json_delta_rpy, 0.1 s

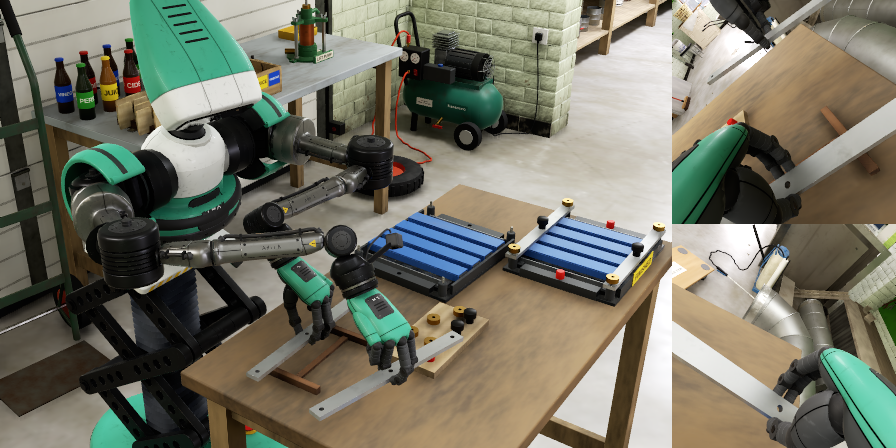R 706 -170 107, 0 1 -100, 97 -22 0, 20, tips 15 30 124, 23 65 125, 6 65 125, -10 43 56, -22 42 51. L 477 -100 47, 0 0 -100, -100 -4 0, 20, tips 15 -29 124, 24 -64 125, 6 -64 125, -10 -40 60, -21 -40 54. Base. Camera 1317 -1119 940, -54 71 -45, 80 60 0

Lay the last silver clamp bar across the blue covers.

{"right": {"grip": 0.05}, "left": {"position": {"x": 5.0, "y": 7.8, "z": 19.2}, "rotation": {"roll": 0.0, "pitch": 0.0, "yaw": -0.5}, "grip": 0.06, "ring": {"ring_x": 0.1, "ring_y": -1.0, "ring_z": -1.7}, "little": {"little_x": -0.7, "little_y": 0.2, "little_z": -2.1}}}
